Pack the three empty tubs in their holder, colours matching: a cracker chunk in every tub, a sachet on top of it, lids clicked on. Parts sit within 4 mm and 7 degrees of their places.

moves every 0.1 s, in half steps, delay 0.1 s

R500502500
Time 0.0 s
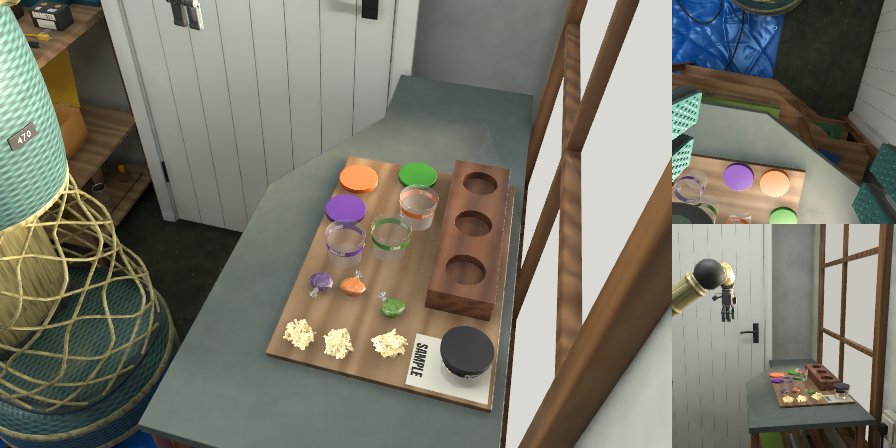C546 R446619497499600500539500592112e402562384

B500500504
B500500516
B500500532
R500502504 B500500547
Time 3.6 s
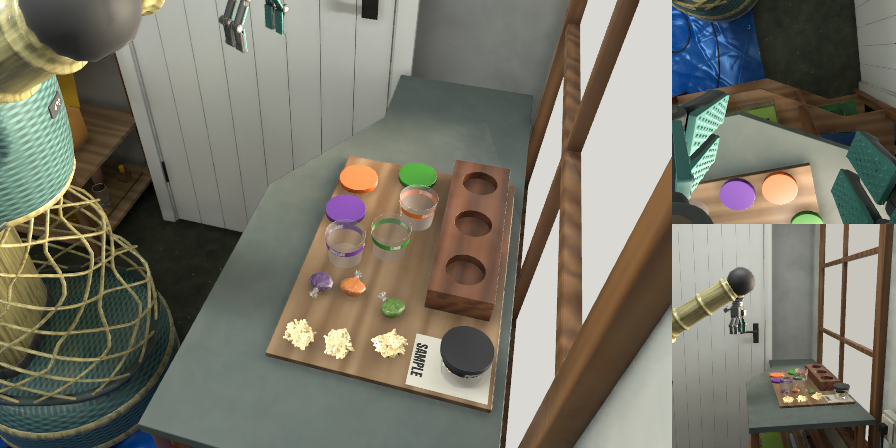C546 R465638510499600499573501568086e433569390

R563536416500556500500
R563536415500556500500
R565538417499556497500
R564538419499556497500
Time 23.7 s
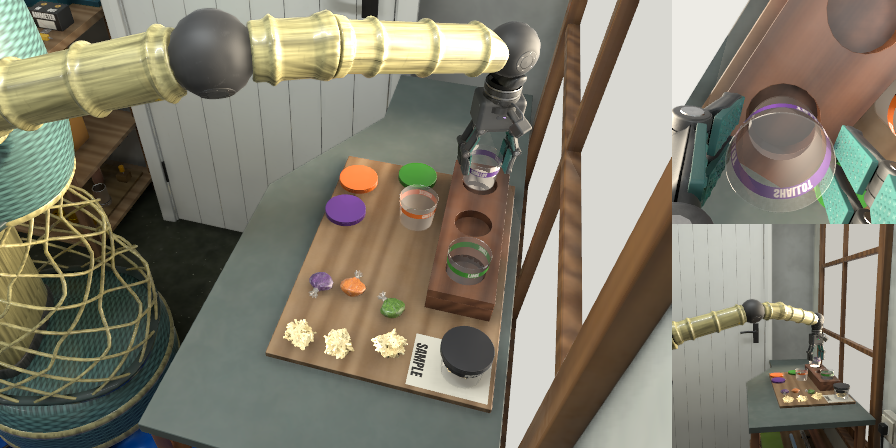C546 R572679468499600500400499493068e457602424

R497528497
R496532499
R496532499499500502504
R496524499
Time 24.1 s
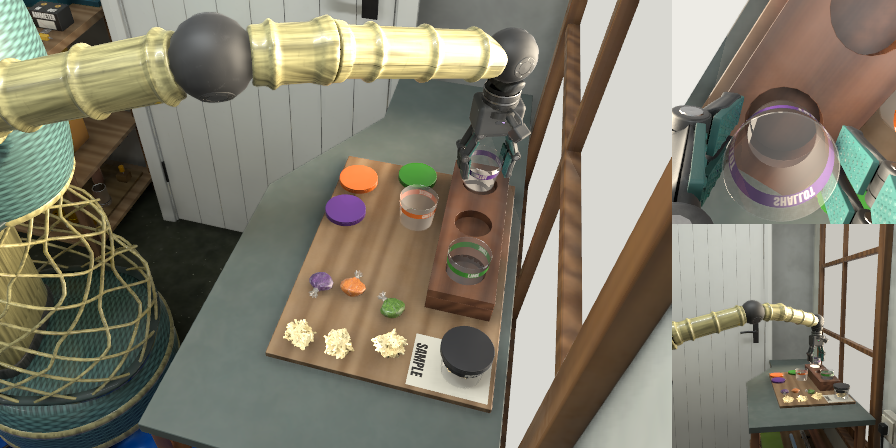C546 R572681468500600501400500493068e457603424

hold
hold
hold
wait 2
R496508499501500498519
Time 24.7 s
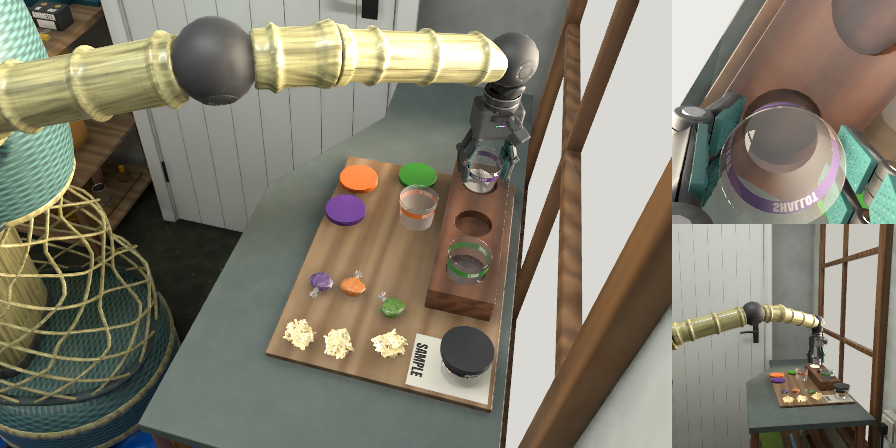C546 R572683468499600500400499493066e457605425

hold
hold
hold
R495498496
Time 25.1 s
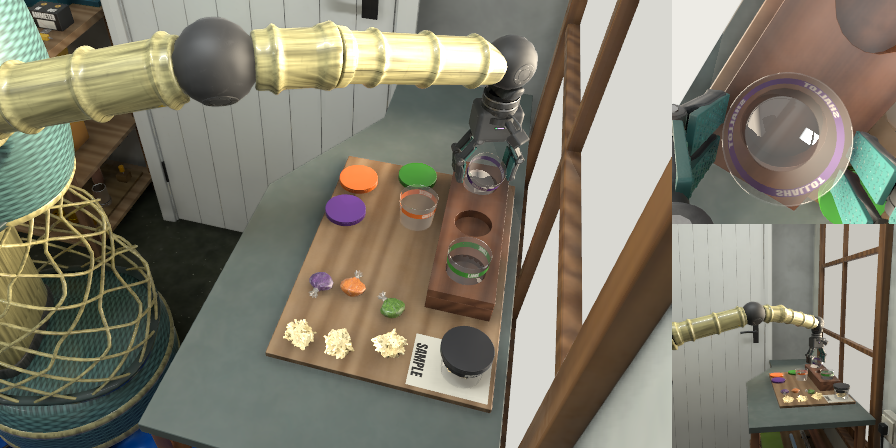C546 R572684468499600501400499493086e457605424

hold
hold
hold
hold
R493480495500498500500
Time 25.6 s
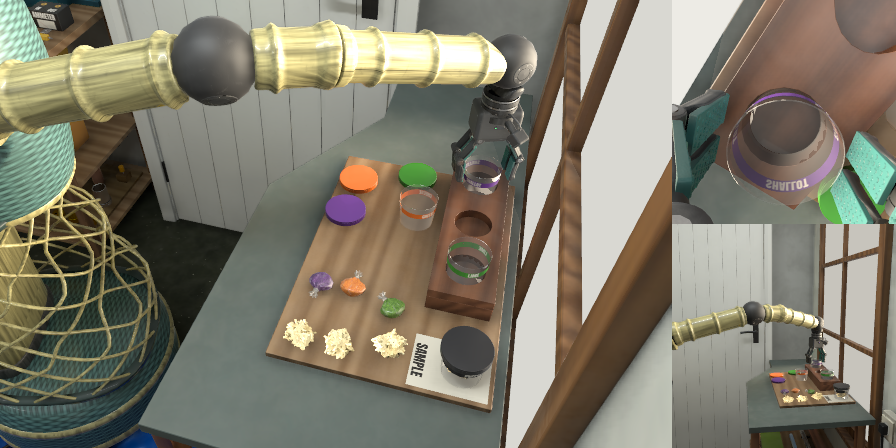C546 R572683468499600501400499493085e457604424

R488458491500492500500
R466448481500470500500
R439454469500446500500
R418468457500430500500e471440447
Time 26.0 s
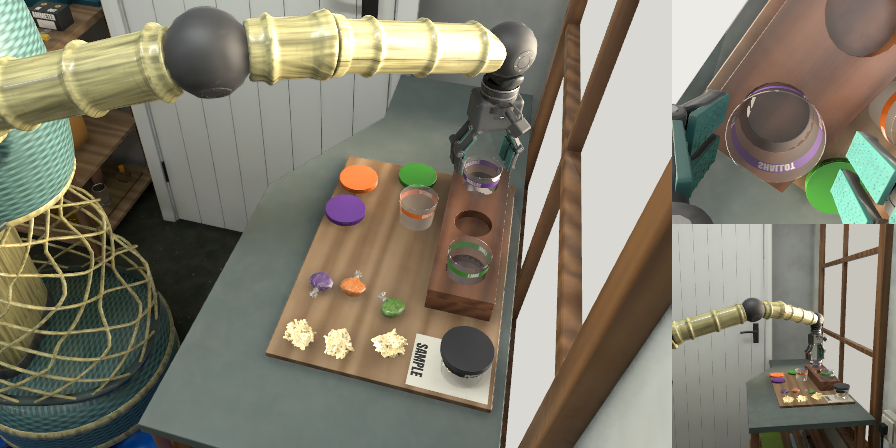C546 R569676467499600500401499483086e455598420

R407484453500422500500e466448436
R402502453500418500500
R410518456499420502500
R434532465499432502500
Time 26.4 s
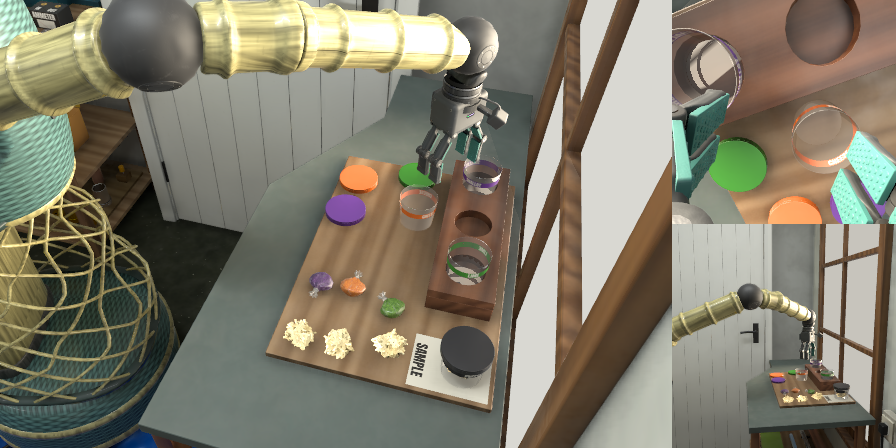C546 R550672458500600500426500433086e444584398

R461536479499450502500
R482526491499474502500
R493512495
hold
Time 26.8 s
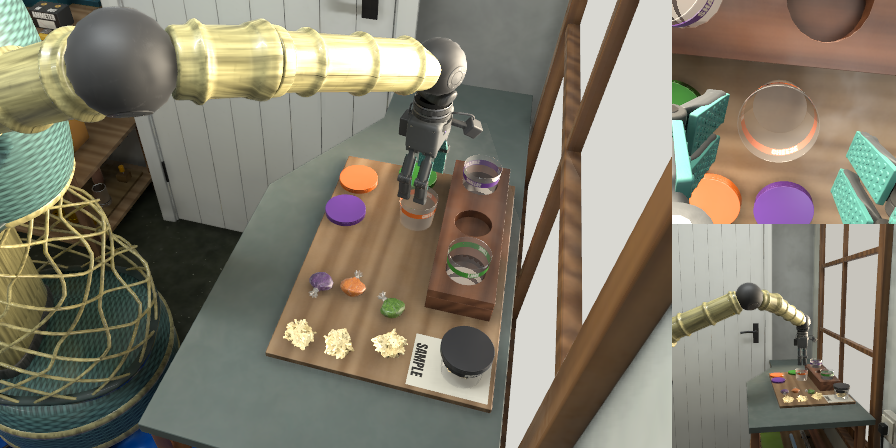C546 R540678454500600499456499410085e441584387

R498500495500500500500
R498504495
R498524499
R499546504
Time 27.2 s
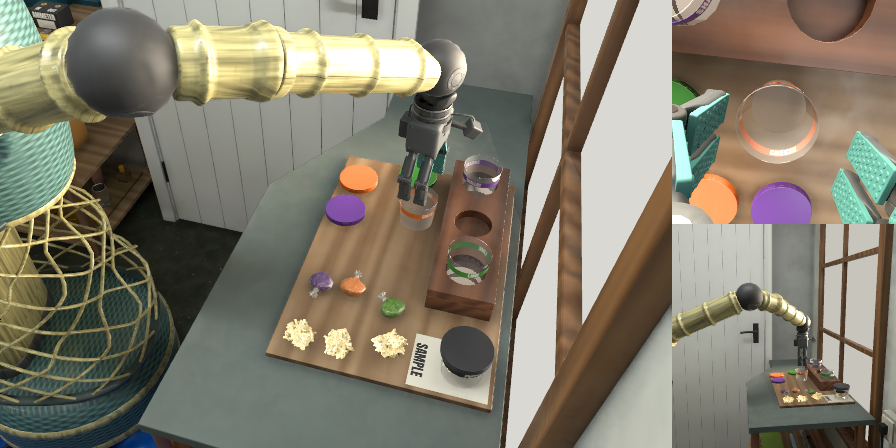C546 R540679453500600499456499410086e441585387

R501554503
R501546498
R499534497
R496524499
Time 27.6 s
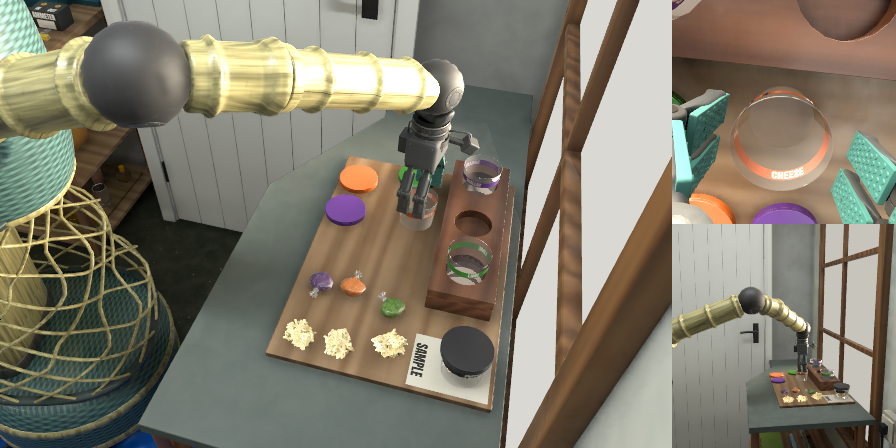C546 R541688454499600499456499410086e443589388

R498514499
R499504497
hold
hold
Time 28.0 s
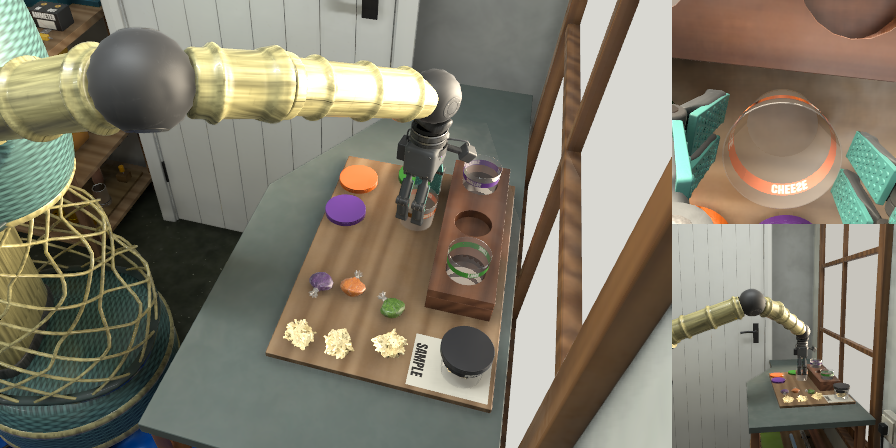C546 R541692454499600499456499410086e444591388

hold
hold
R499500497
R500500500
R500502500
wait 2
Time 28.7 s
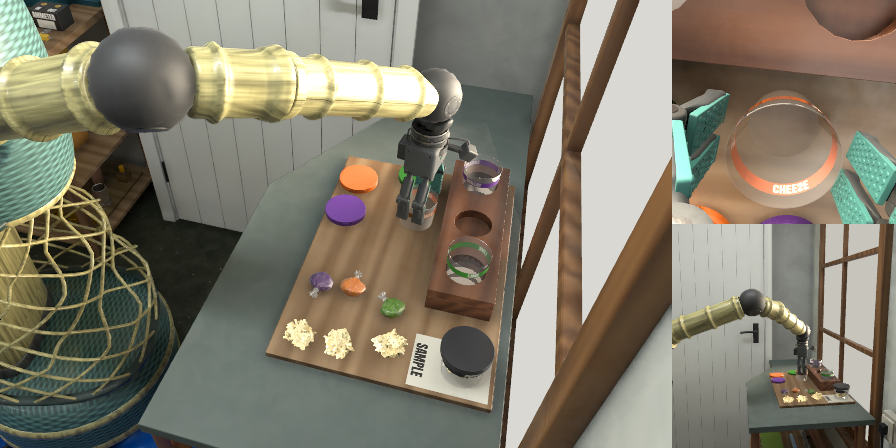C546 R541692455499600499456499410085e444591388

hold
R499500497500500500476
hold
hold
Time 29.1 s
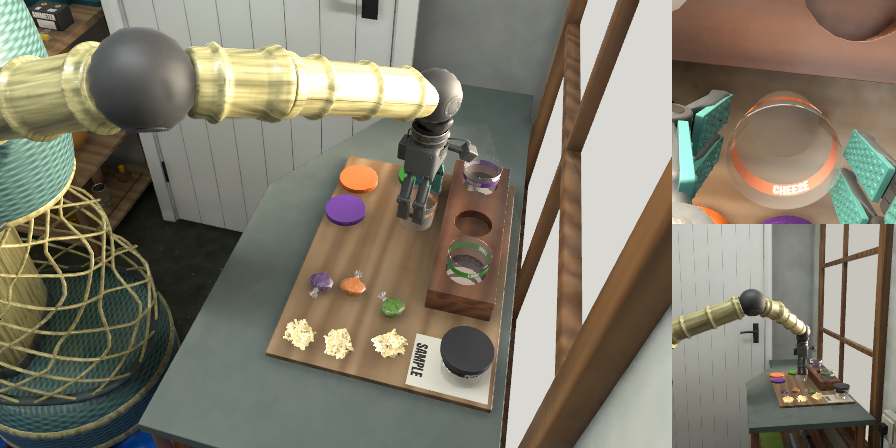C546 R541692455499600499456499410072e444591389

hold
hold
hold
R497486497
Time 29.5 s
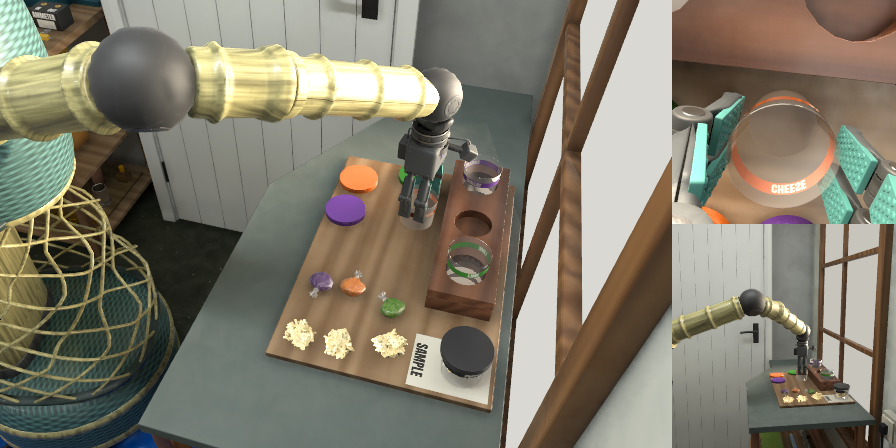C546 R541691455499600499456499410067e444591389

R497468497
R497444497
R499432497
R500434496502502501500
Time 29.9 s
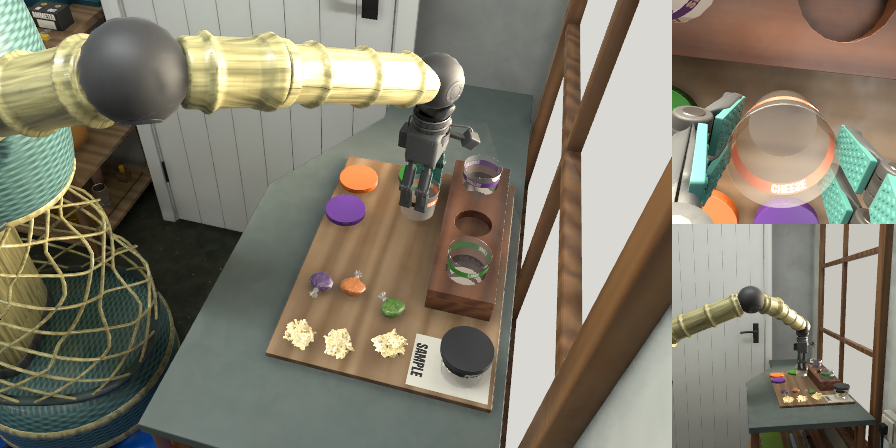C546 R541683455500600499456499410067e443588388

R505444493502508501500
R520460482500532500500
R538476471500556500500
R554488462500570500500
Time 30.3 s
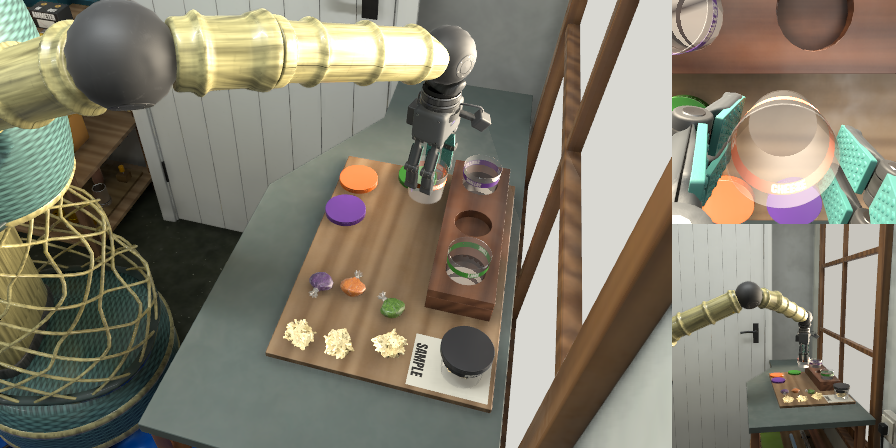C546 R544672453499600500442500419067e441583388

R565498456500578500500
R566506454500580500500
R561512456498578499500
R547518466499564497500
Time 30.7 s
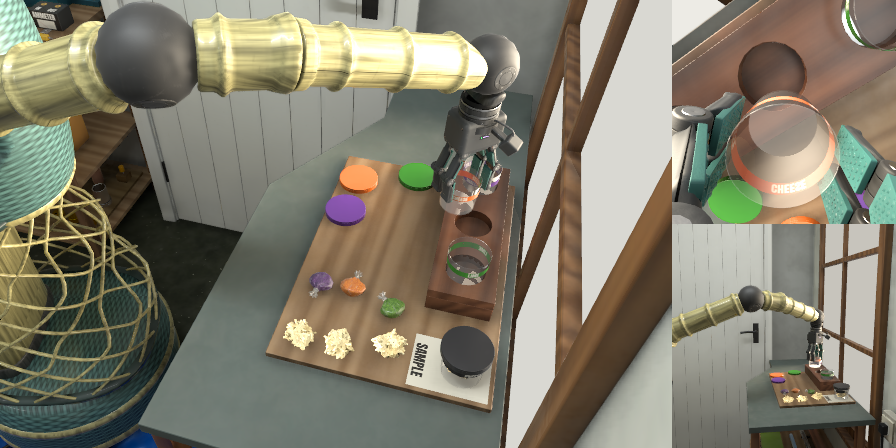C546 R558671444498600501407499464067e445587395

R527522480499548497500
R509514488499526497500
hold
R499500497500500500500
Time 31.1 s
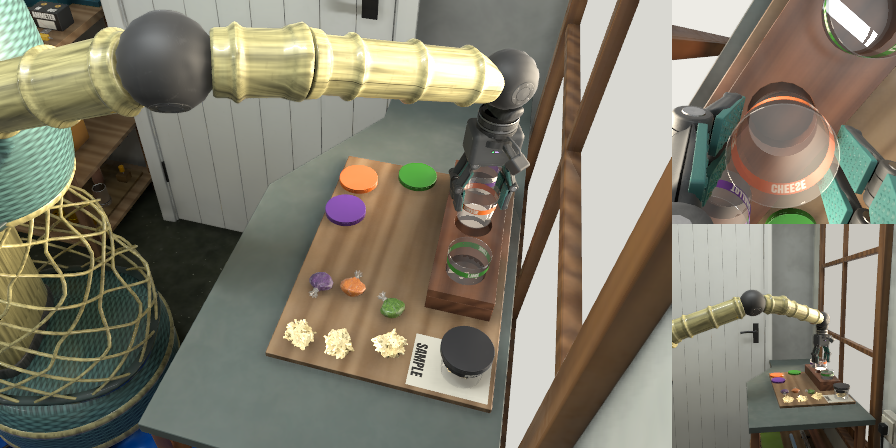C546 R564675440500600500400500493067e449591400

R499502497
hold
hold
hold
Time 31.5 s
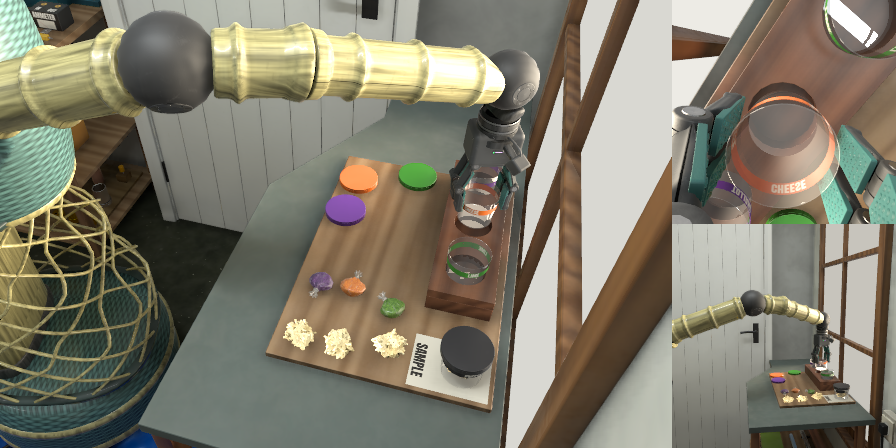C546 R564675440499600500400499493067e449592400

R496500499
R494500498
hold
hold
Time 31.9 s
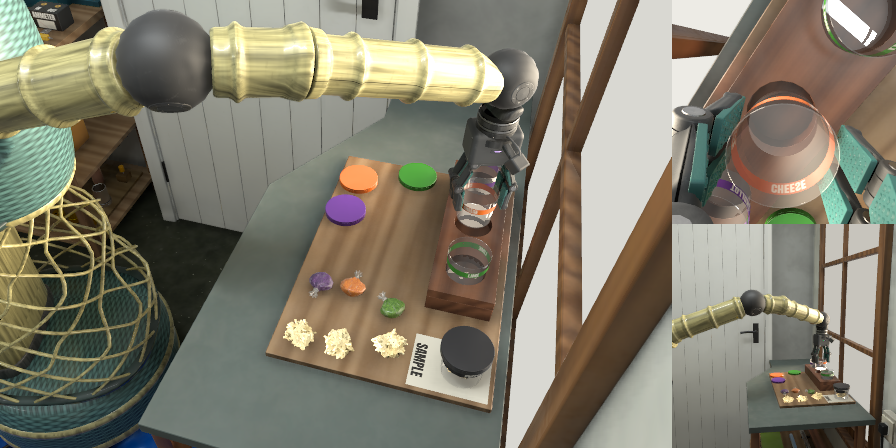C546 R564674440499600500400499493067e449591400

hold
hold
R501512496
R504522495
R503530497
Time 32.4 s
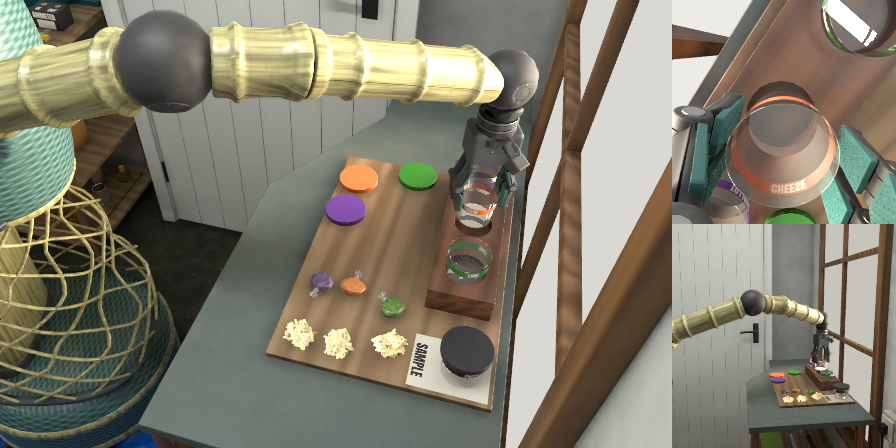C546 R564675440499600500400499493066e449592400

R499528497
R497526497
R497524497
R497522497
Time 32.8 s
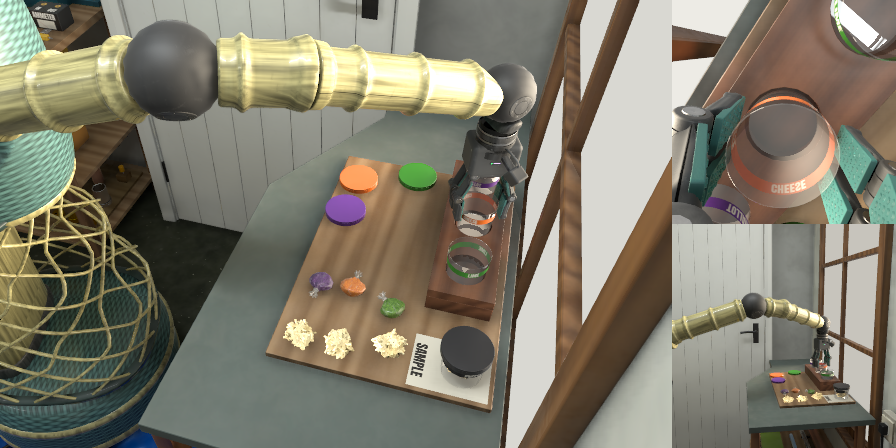C546 R564681440499600500400499493066e450595400

R497514497
R497506497
hold
hold
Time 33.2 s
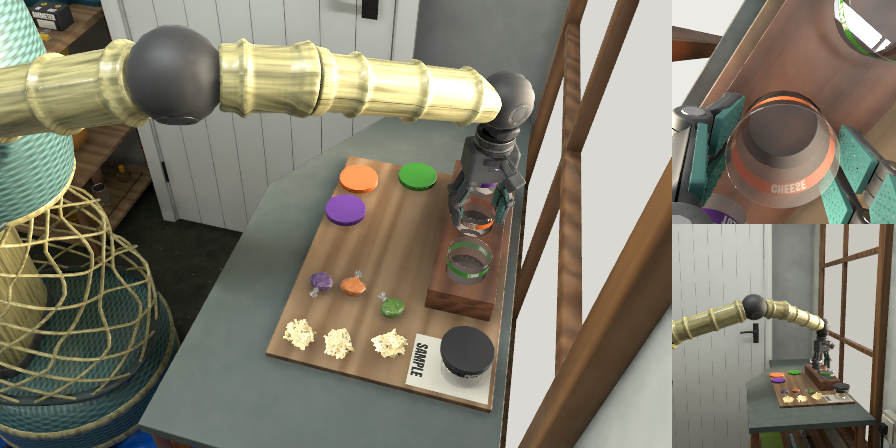C546 R564684440499600500400499493067e450596400

R499506497500500500519
hold
hold
hold
hold
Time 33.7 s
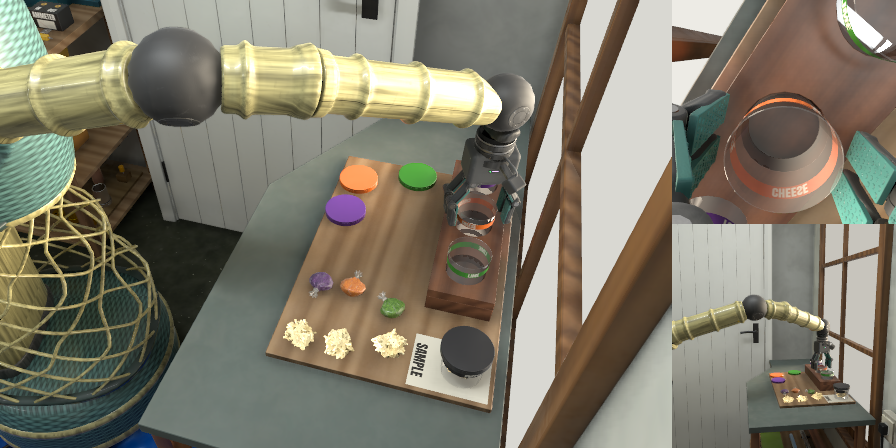C546 R565685440499600500400499493086e451597401

R497500497
hold
hold
hold
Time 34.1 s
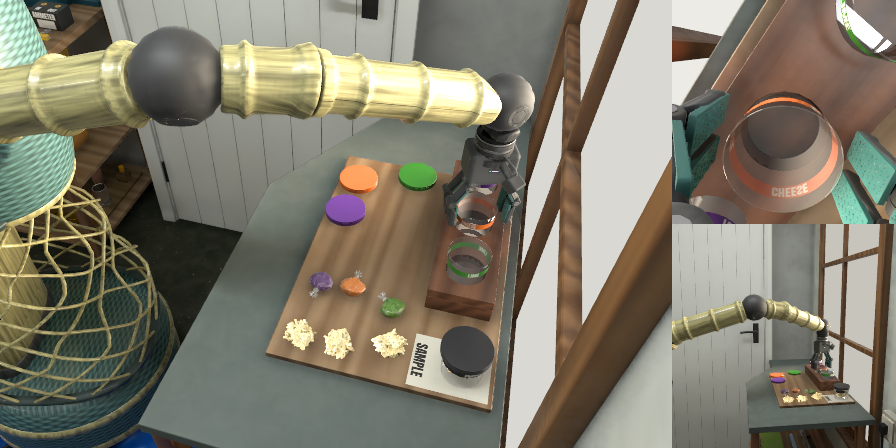C546 R564684440499600500400499493086e451596400

R495478496e509498540
R488458491500498500500
R464448476500492500500
R438458454500486500500
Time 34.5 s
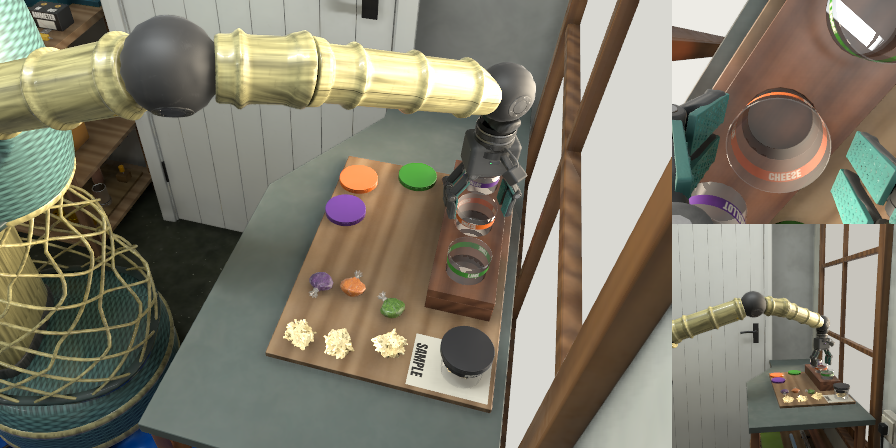C546 R563678439499600500400499492086e449593400

R420468439500480500500
R411480435500476500500
R409488435502472501500
R410494433501470503500
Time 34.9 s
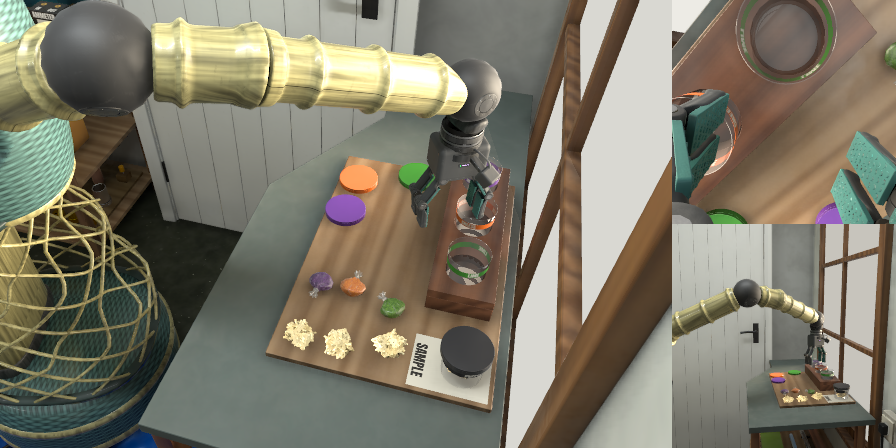C546 R546672428500600500403500476086e437581383

R408500430499468502500
R408504432499468502500
R407506434499468502500
R407510434499468502500
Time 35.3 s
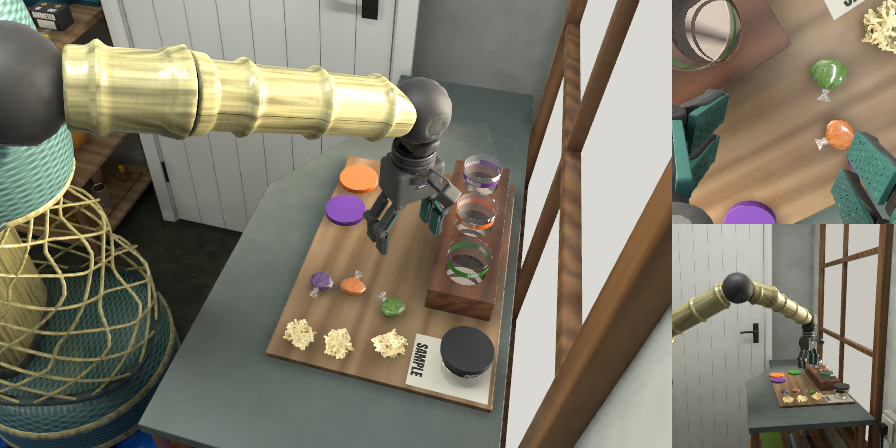C546 R526672414500600500411500454086e422576363

R409516435499470502500
R410518437499470502500
R413522442499468502500
R417528448499468504500
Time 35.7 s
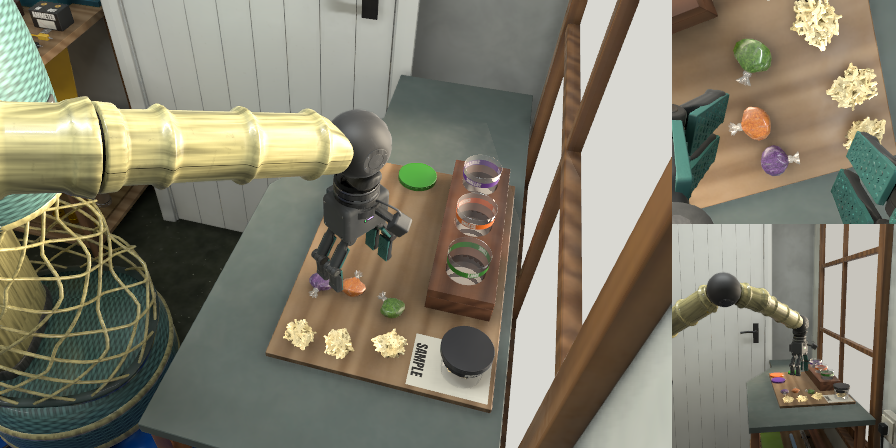C546 R506674398501600501424501434086e407577346

R421534454497472503500
R425540453497476501500
R441544459499484502500
R462546469501490503500
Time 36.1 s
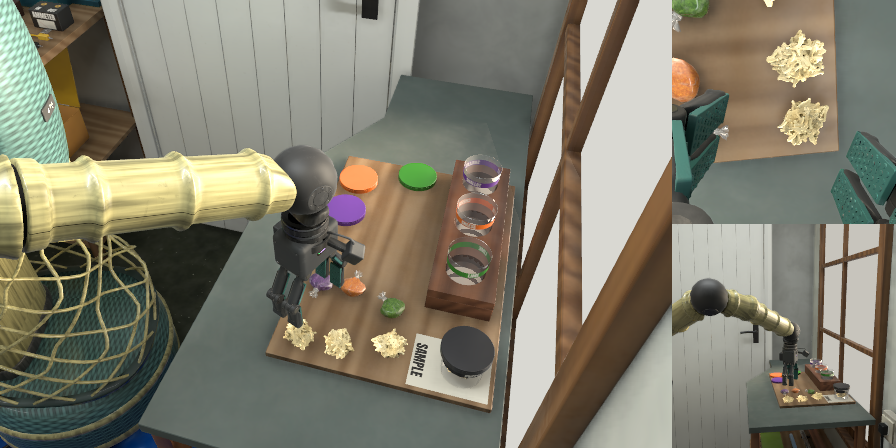C546 R489681388500600500439500421086e392583332

R485530488
R498510499
hold
hold
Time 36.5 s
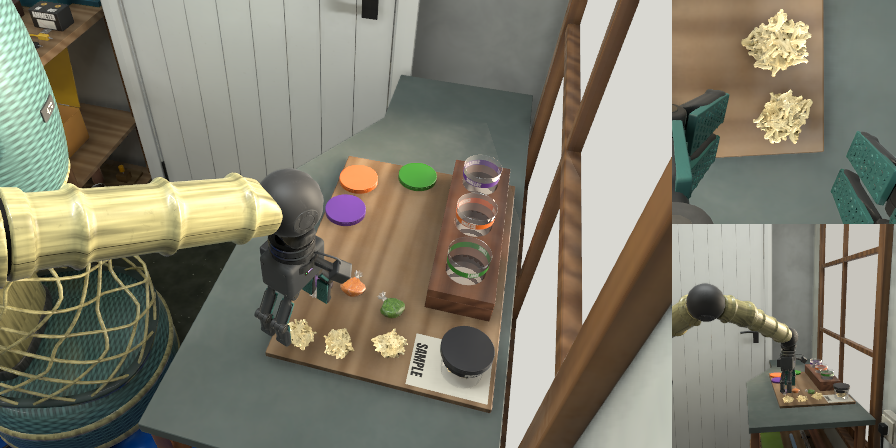C546 R486686386499600500441500419086e389587328

hold
hold
R501502503
R503504503
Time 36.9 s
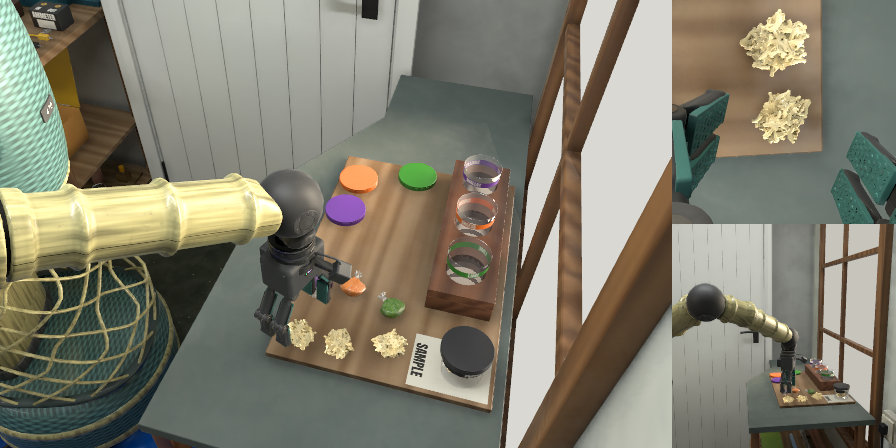C546 R486686386499600500441500419086e389587328

hold
R502504501
R502502501
hold
R500506500500500500471
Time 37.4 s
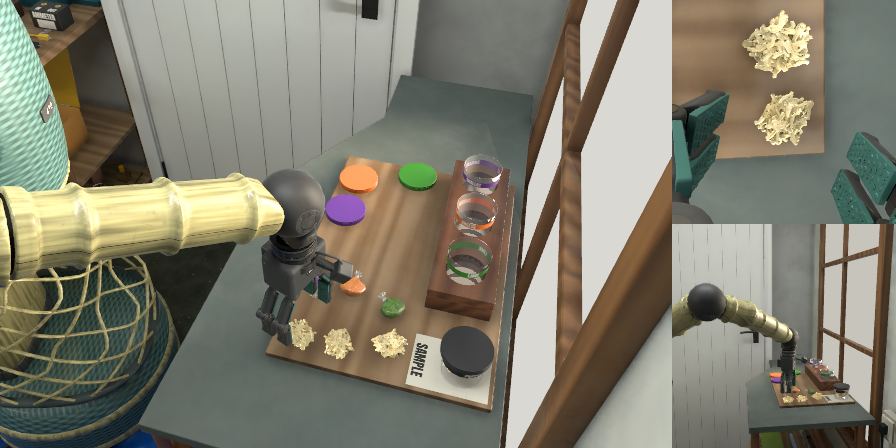C546 R487686386499600500441500419086e390587329

R500524500500502500500
R501542498500506500500
R503550499
R500548500500502500500
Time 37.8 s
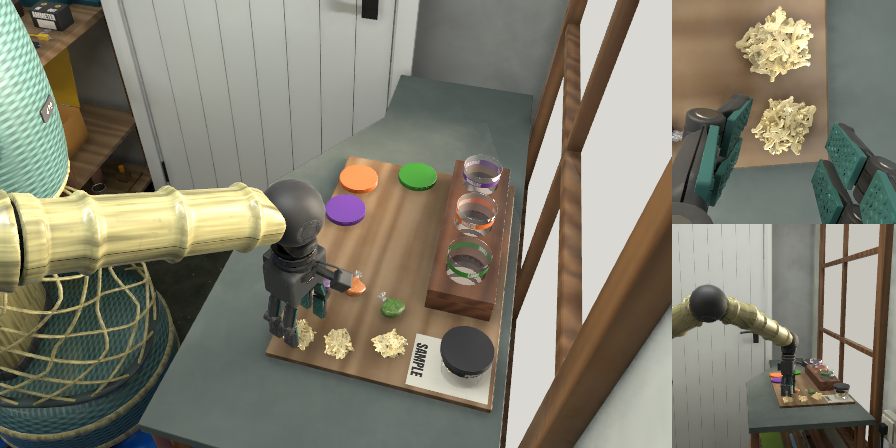C546 R487692386499600500439499421057e391588329

R500534500
R500524500
R500514500
hold
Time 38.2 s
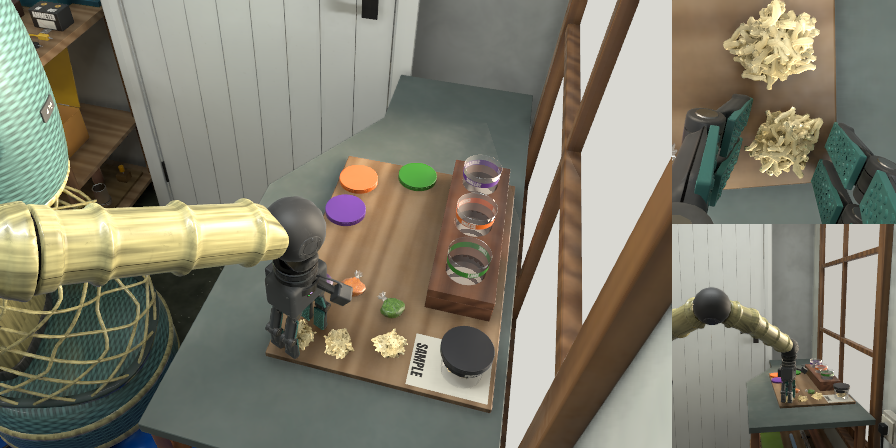C546 R487698386499600500439499421057e394590330

hold
hold
R501502498500502500483
hold
hold
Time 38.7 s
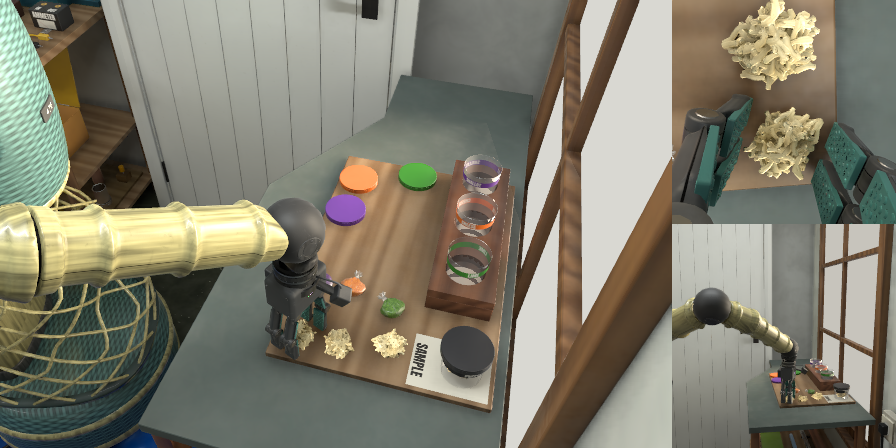C546 R486698386499600500438500421057e394590330

hold
hold
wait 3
R502482501
R503458503500498500500
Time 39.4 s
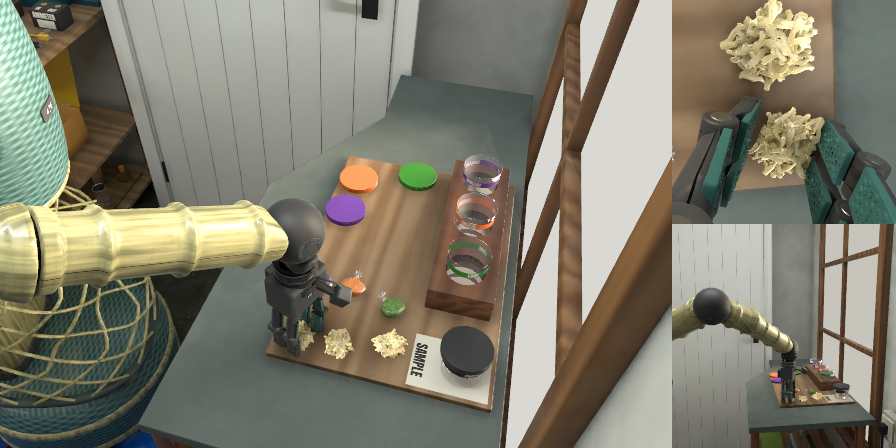C546 R486698386499600500438500421045e394590330

R511436510500494500500
R525428518498488499500
R550432533498478499500
R568448548499468502500
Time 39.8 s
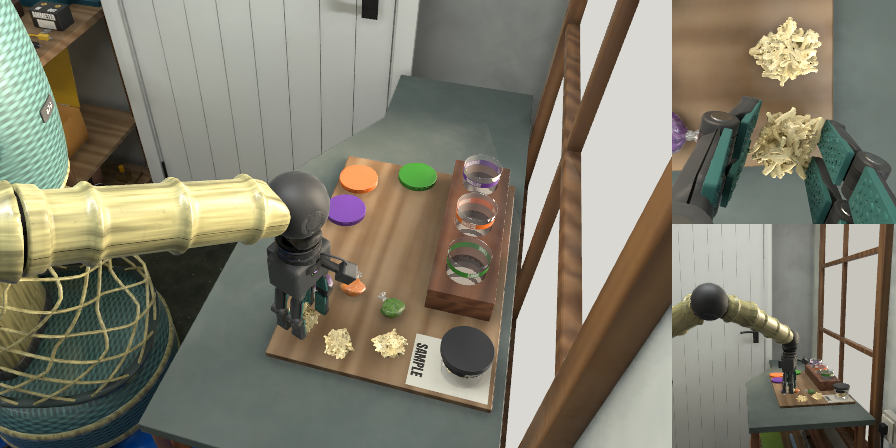C546 R489686388500600500442500419045e392585331

R578460554499458502500
R580468555500450500500
R580472555501448498500
R582476556501446498500
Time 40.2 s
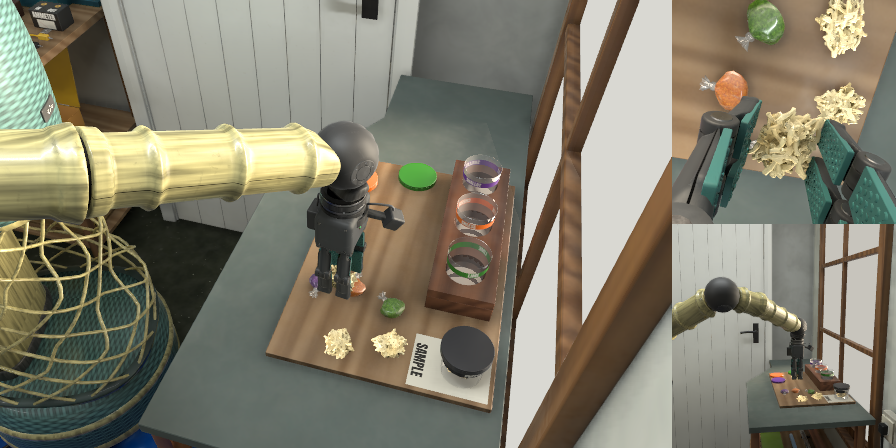C546 R505675399498600499469499405045e406581343

R583482558501446498500
R583484558501448498500
R583486558501448498500
R583490558501448498500
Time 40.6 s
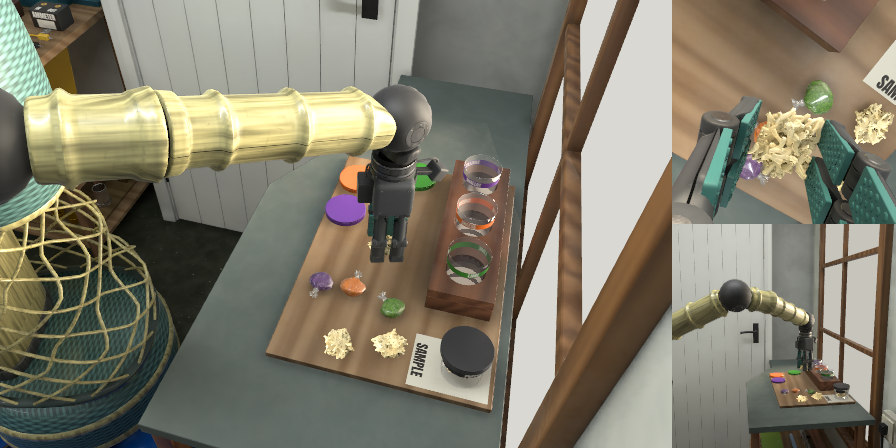C546 R523670412499600499509499400045e421583357

R586494557499448497500
R586494557499446497500
R584496556501446498500
R584500556501450498500
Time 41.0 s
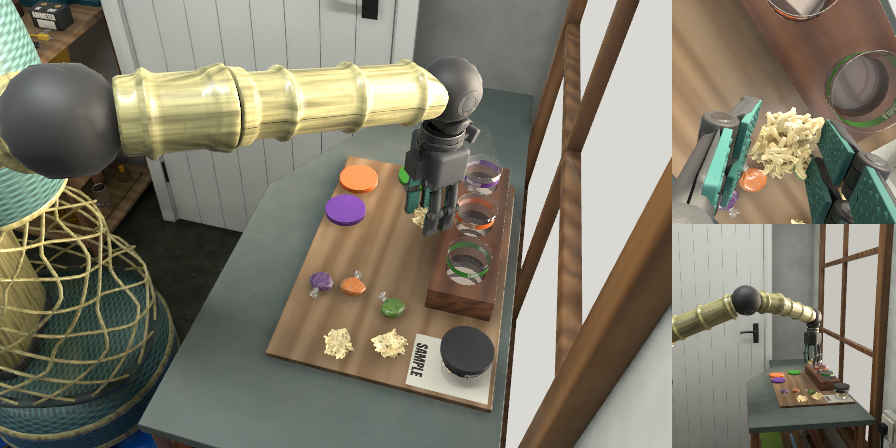C546 R541668424499600499547500412045e436588373

R582506556499456497500
R577512552499464497500
R559518537501474498500
R536522518501482496500
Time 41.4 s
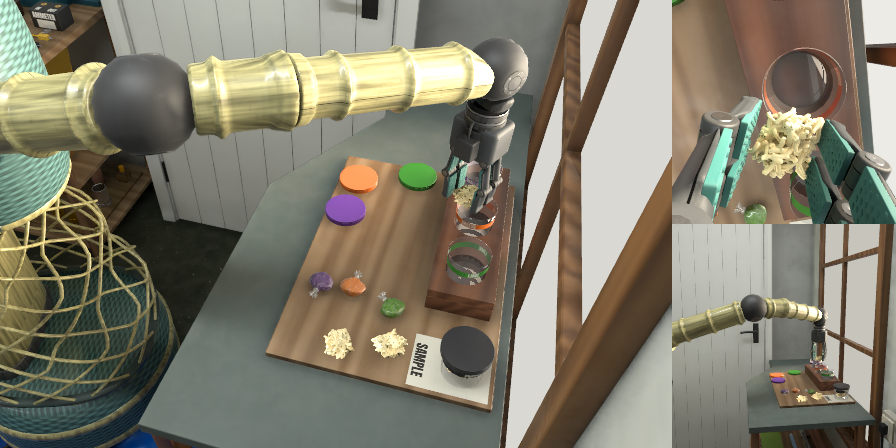C546 R560669438499600499574500432045e448597392

R511512498
hold
hold
R495500492
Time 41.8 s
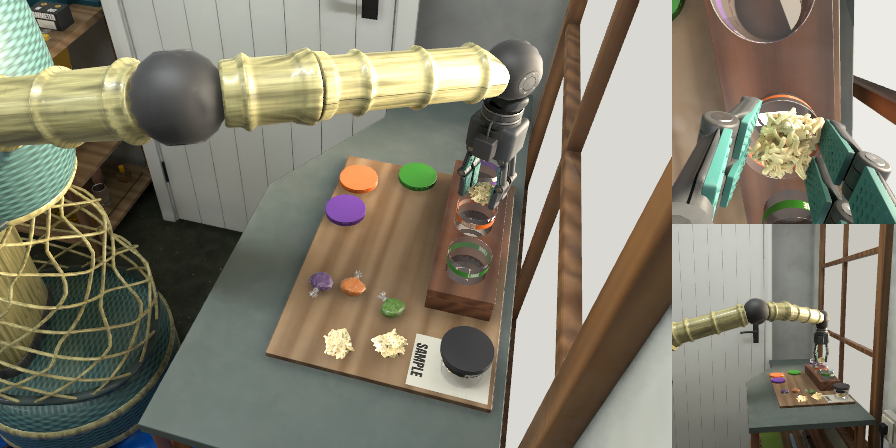C546 R565672442500600499579499439045e450600394

hold
R502506505
R501510509
R500522511
